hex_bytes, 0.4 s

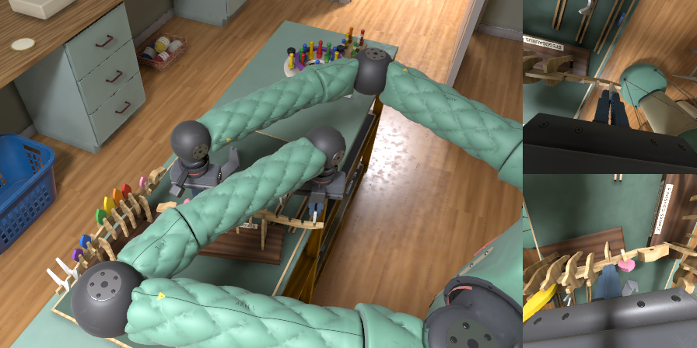R -152 898 736, 0 100 1, -99 0 15, 0. L 131 876 691, 0 100 -1, 99 0 -15, 6. Camera 1069, 0 73 68, 100 0 0

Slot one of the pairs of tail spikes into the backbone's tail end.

7FB7FD801800800800FFF80D80F8558077FA7E1FFF
